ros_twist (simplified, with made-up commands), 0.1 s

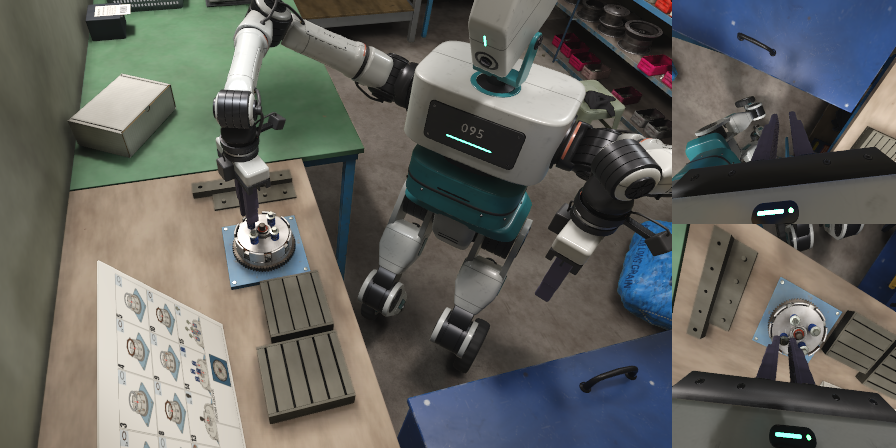R 486 -323 109, 0 0 -100, 40 92 0, 17. L 400 249 206, 0 0 -100, 99 -17 0, 20. Base. Camera 989 171 855, -58 -33 -74, -54 84 5

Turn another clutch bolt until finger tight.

right_twist: {linear: {x: 0.001, y: 0.003, z: -0.007}, angular: {x: 0.00, y: 0.00, z: 0.00}}
right_gripper: {position: 0.000}
left_twist: {linear: {x: 0.000, y: 0.000, z: 0.000}, angular: {x: 0.00, y: 0.00, z: 0.00}}
left_gripper: {position: 0.020}
cmd_vel: {linear: {x: 0.000, y: 0.000}, angular: {z: 0.00}}
